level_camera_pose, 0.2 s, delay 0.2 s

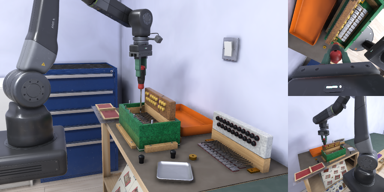R -11 155 1077, 1 100 0, -52 1 -85, 31. Base. Camera 387, 0 23 97, 100 -1 0
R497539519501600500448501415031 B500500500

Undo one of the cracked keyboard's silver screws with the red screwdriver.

R498539519500600500531500405000
